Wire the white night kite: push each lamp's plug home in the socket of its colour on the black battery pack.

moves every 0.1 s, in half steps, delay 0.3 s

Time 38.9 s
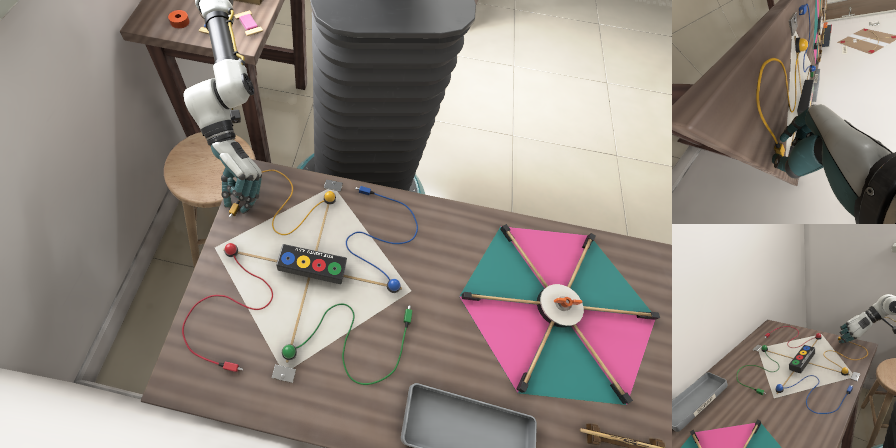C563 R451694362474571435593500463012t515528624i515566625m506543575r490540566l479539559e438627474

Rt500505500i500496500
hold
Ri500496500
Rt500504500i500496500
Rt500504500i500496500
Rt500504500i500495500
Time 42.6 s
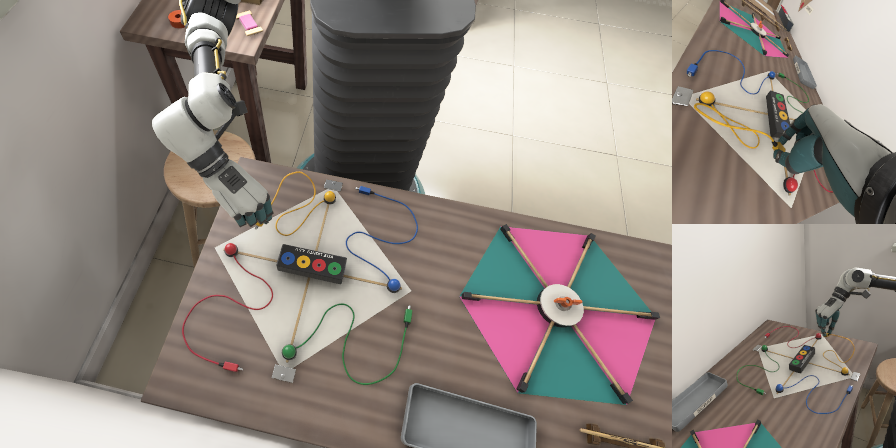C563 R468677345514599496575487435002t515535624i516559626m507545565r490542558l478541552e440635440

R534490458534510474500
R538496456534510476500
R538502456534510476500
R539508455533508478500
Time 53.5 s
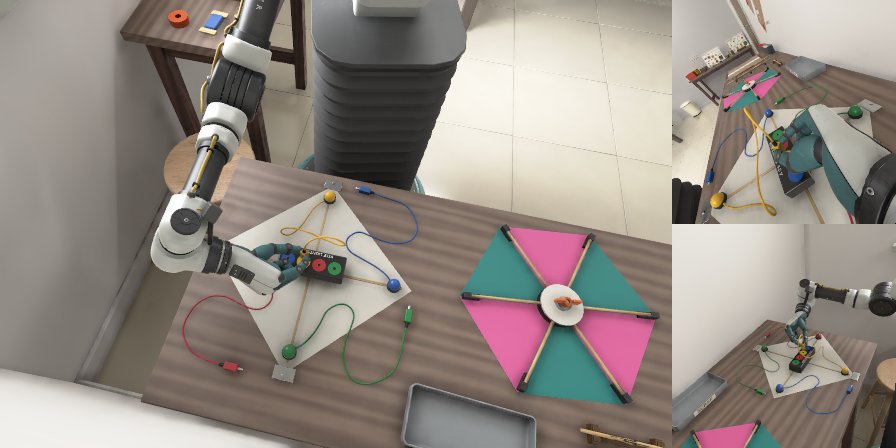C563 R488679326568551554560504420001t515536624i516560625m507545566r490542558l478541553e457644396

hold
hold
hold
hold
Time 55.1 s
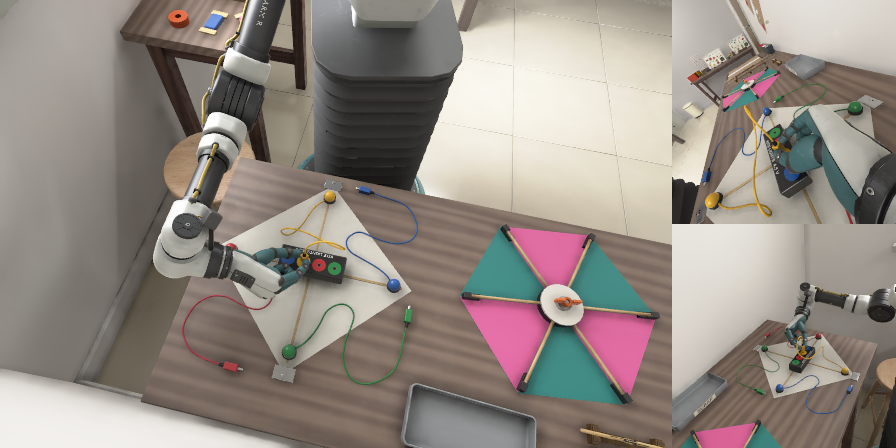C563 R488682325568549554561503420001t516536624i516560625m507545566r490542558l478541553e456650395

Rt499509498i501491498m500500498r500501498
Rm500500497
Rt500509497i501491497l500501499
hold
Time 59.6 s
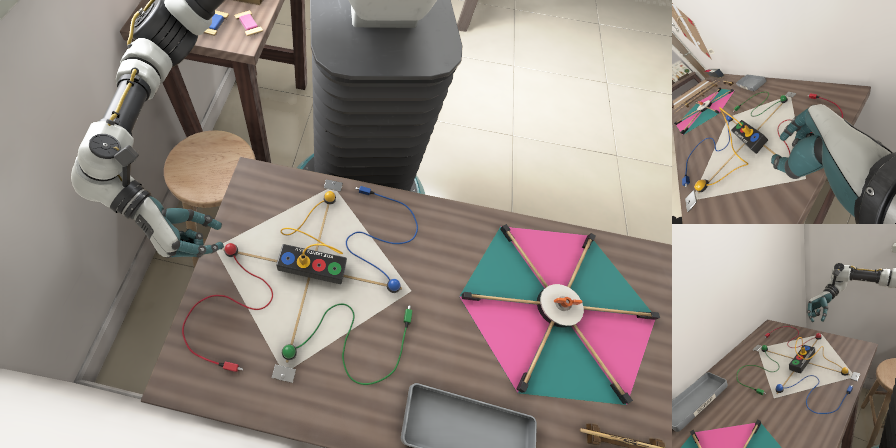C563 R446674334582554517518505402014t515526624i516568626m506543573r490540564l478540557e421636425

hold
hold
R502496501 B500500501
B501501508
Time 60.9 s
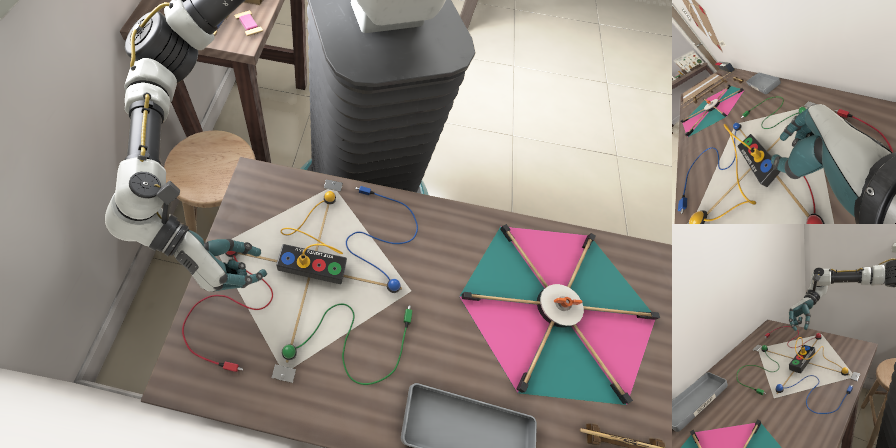C563 R473673317578555531533505406014t515526624i516568626m506543574r490540566l478539560e425630407

B505508564
B504507554
B503505541
B502503526
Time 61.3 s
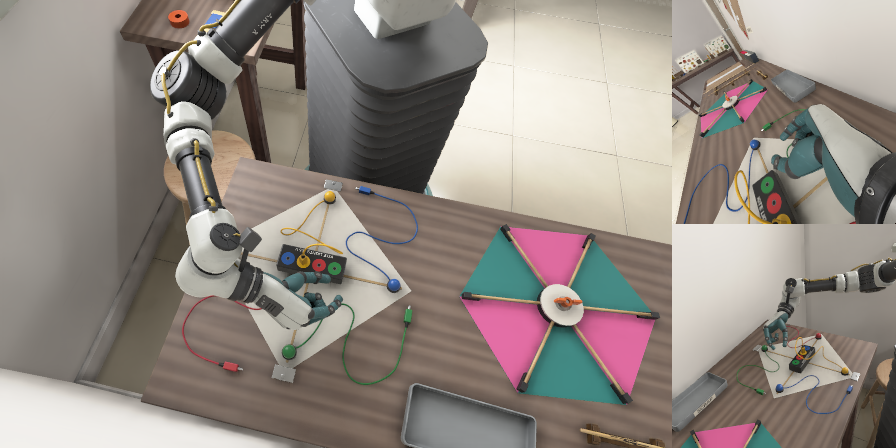C563 R506674306569555546553505415014t515526624i516568626m506543574r490540566l478539560e441630383

hold
hold
hold
hold
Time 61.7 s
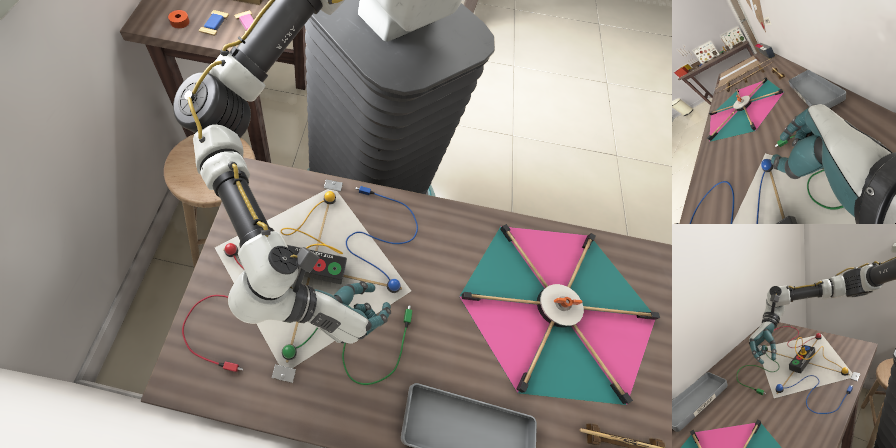C563 R524674303564555553561505421014t515526624i516568626m506543574r490540566l478539560e452630371

hold
hold
hold
hold
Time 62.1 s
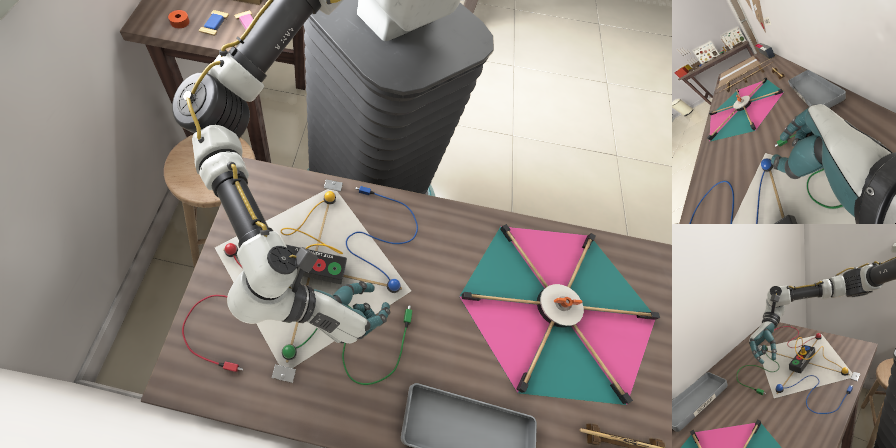C563 R523674303564555553561505421014t515526624i516568626m506543574r490540566l478539560e452630371

R489496501499504502500
R476496498497510503500
R445496494497520507500
R421496490497530510500
R398500479496536512500
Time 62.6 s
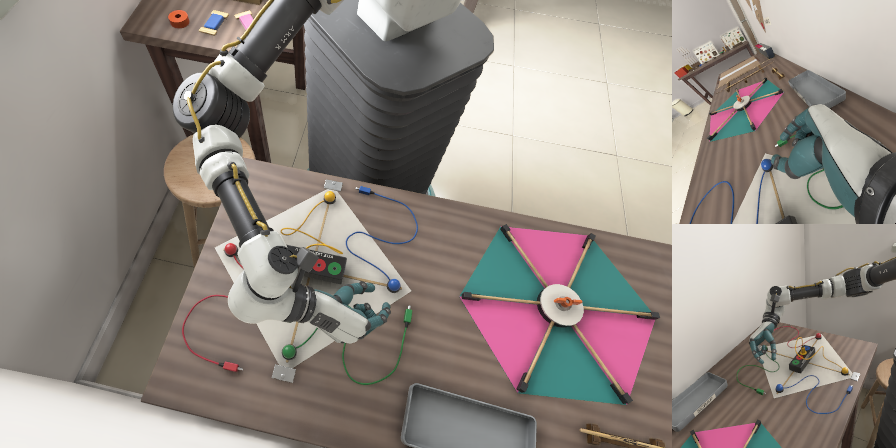C563 R523674303565555553561505421014t515526624i516568626m506543574r490540566l478539560e452630371

R395506471496538512500
R391514463496536512500
R392518462497534507500
R392520462496530505500
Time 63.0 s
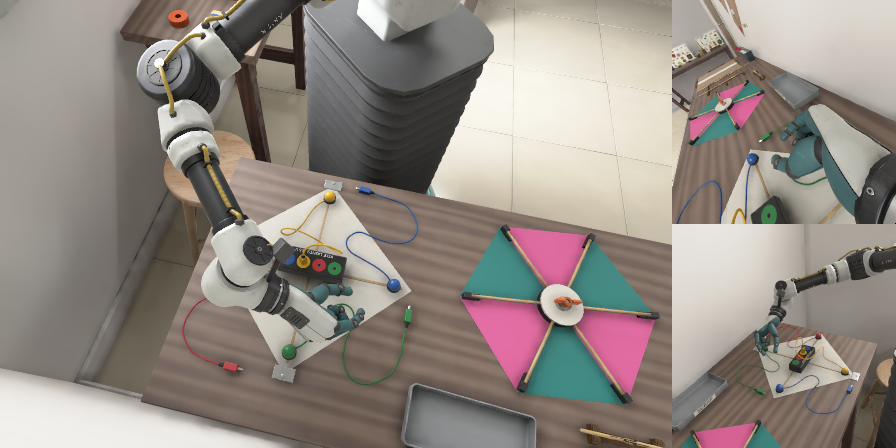C563 R510674301569560541546507412014t515526624i516568626m506543574r490540566l478539560e442613373

R391522463496530502500
R391526463494528501500
R392528464493526499500
R401524469495528503500
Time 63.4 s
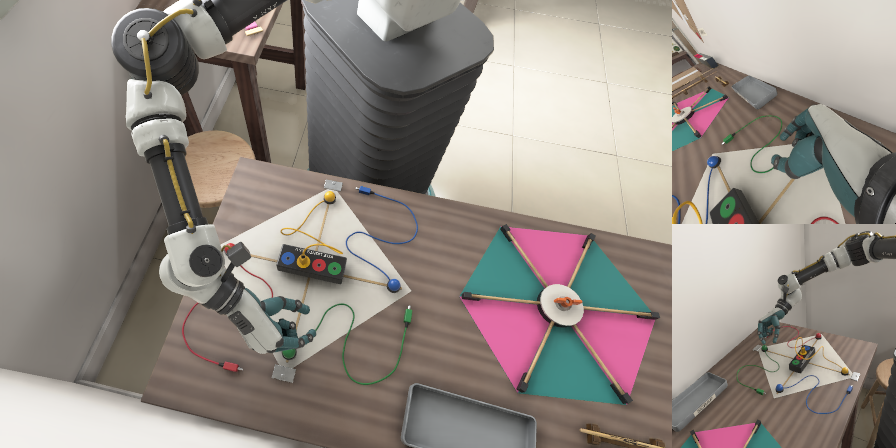C563 R490678292573565523525506403014t515526624i516568626m506543574r490540566l478539560e439603372

R413516471497534507500
R427506472497538513500
R445502476497536516500
R463504483499530517500
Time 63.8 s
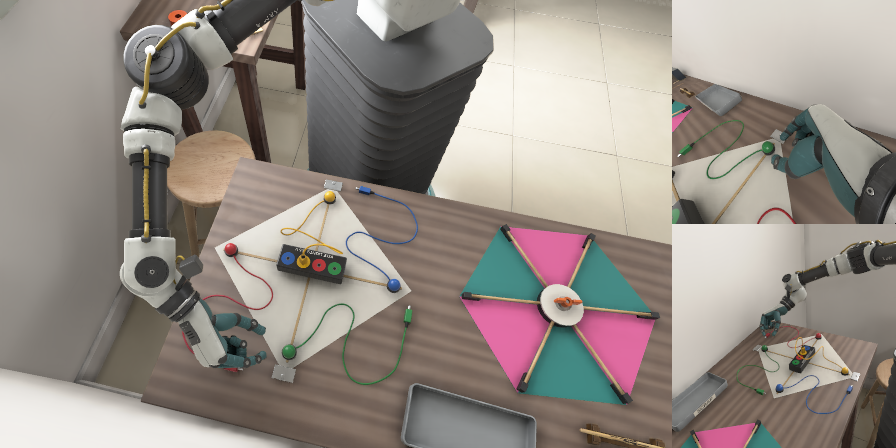C563 R469683285575565508508503400014t515526624i516568626m506543574r490540566l478539560e441611373

R478510490499522514500
R488508496498512509500
R497504500
hold
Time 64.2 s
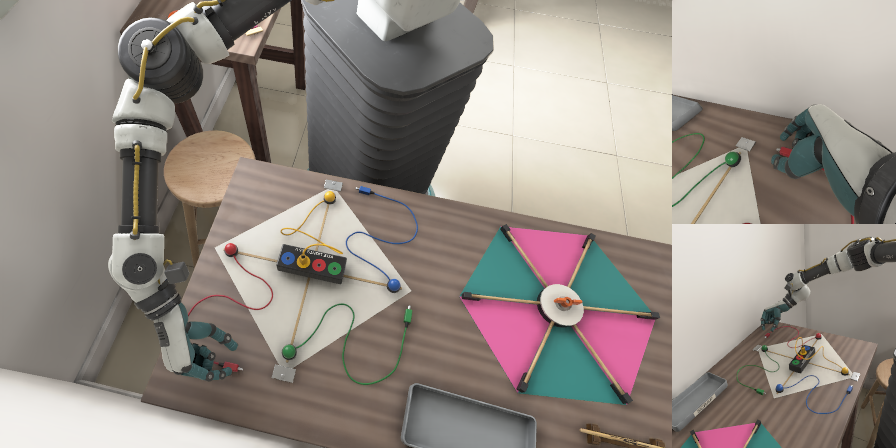C563 R457686279569572490485501401014t515526624i516568626m506543574r490540566l478539560e439607374

hold
R502496504
hold
hold
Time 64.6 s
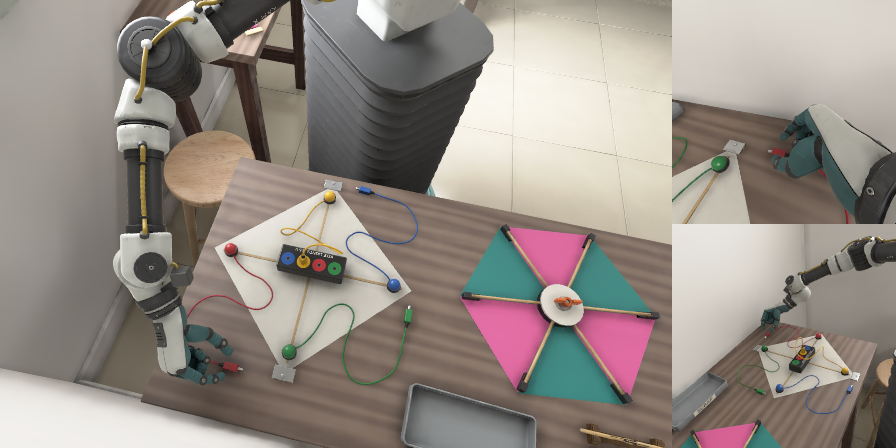C563 R455688278566574486480500402014t515526624i516568626m506543574r490540566l478539560e439608374

R502494504
R502498504500502500500t500503499i500497499
R502504504t500508498i500492498m500500499r500500498l501501498
R502512504t500503500i500497500m500500501r499500500l501500500
R503514503t500505499i500495499m500500499r500500499l500500499
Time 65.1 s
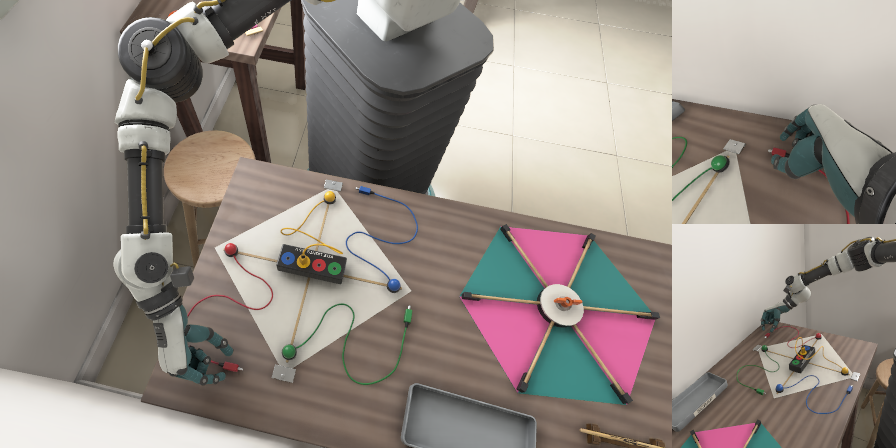C563 R456688278566574486480500402014t515526624i516568626m506543574r490540566l478539560e439608374

R503514503t500496501i499503501m500501501r500500501l500500501
R502514504
R502512504t500501501i500498501m500500501
R502506504
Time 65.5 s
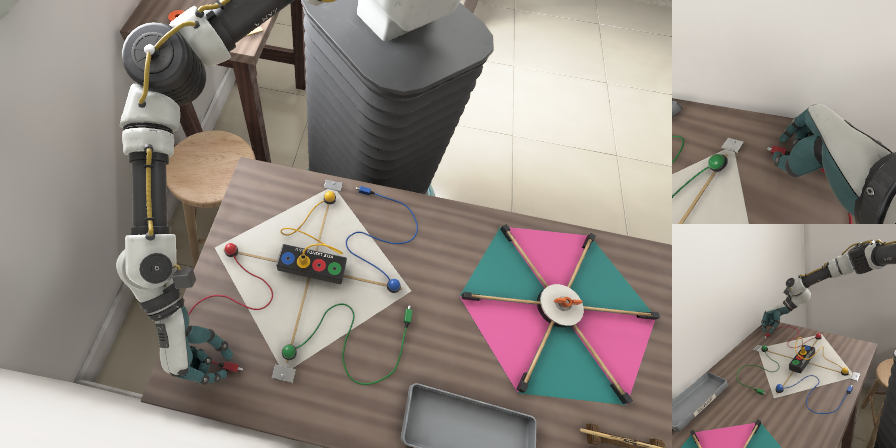C563 R456690278566574486479500402007t515531624i516563625m506543574r490540565l479539559e440611375

R503500503t500505500i501494500
Rt500505500i501494500
Rt500505500i501494500
Rt500501499i500498499
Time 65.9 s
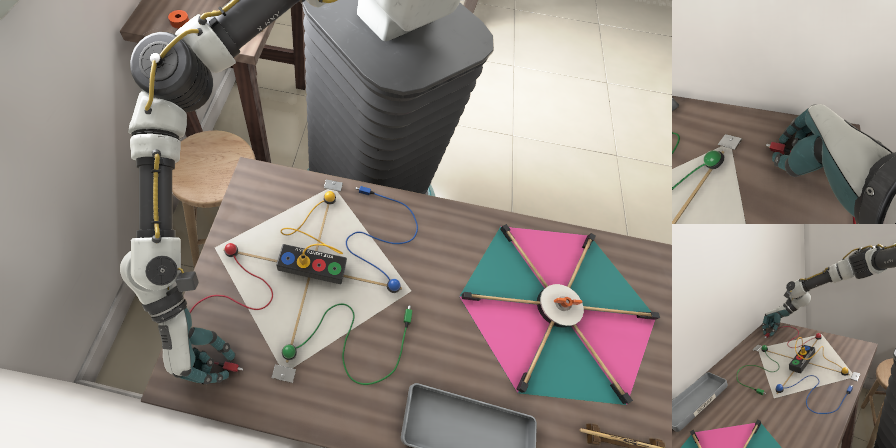C563 R456693278566574486479500402006t515531624i515562626m506543574r490540566l479539559e441615376

Rt500505498i500494497m500500499r500500499l500500499
Rt501510496i502489495m500500497r500500497l500500497
R502496504t501513496i502488496l501500497
Rm500500497r500500497
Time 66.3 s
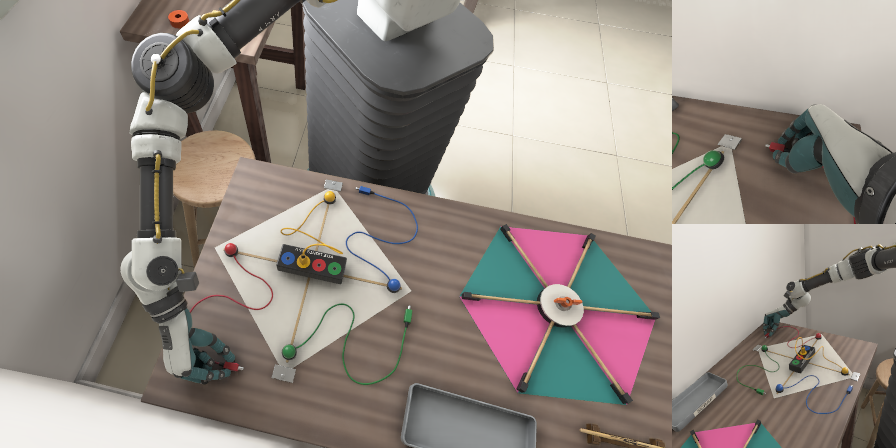C563 R456693278566574486479500402002t515534625i516559626m506543574r490540566l479539559e441615376

Rm500500497r500500497l501501498
Rm500500497l500500498
Rm500500497r500500497l500500498
Rm500500497l500500498
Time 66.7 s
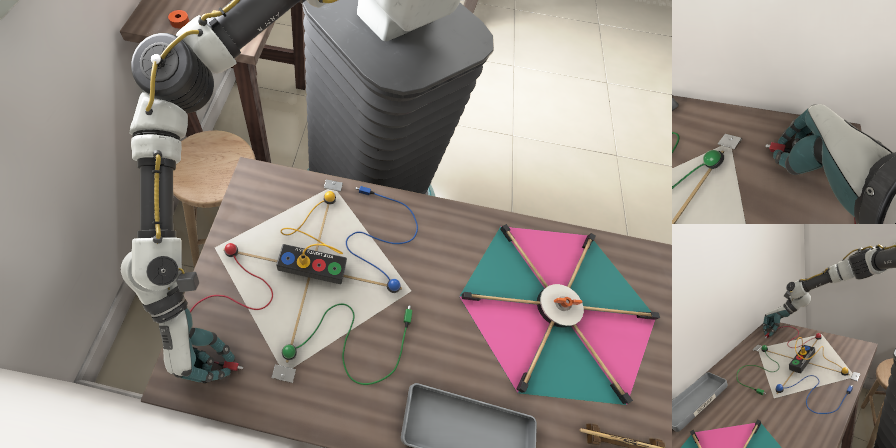C563 R456694278566574486479500402001t515534624i516557625m506543571r490540563l479539557e441615376

Rm500500497r500501497l500501498
R503494503
Rm500500497r500501498l500501498
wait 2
R503486505502496501500t502512496m500501498r499501499l500501499
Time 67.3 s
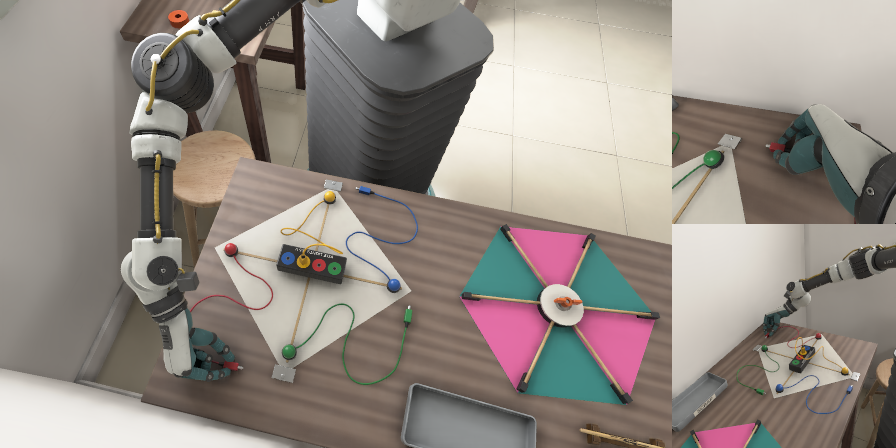C563 R456693278566574486479500402001t515534624i516557625m507544566r490541558l479541553e441615376

R505476509504492501500
R510464516510482503500
R515458523515472504500
R517454529519464505500
R518454535520462504500
